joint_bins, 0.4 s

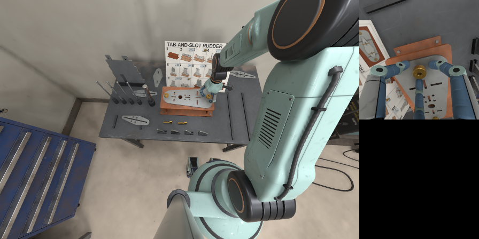R joints -7 28 112 -1 32 -127, 437 57 878, 0 0 -100, -71 70 1, 46, tips 0 -31 146, 27 15 146, -27 16 146. Torso joints 276. Base. Camera 29 213 1500, 37 2 -93, 5 -100 0

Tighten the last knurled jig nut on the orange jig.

138 128 127 131 129 116 83 128 128 128 128 128 128 128 128 128 128 128 128 128
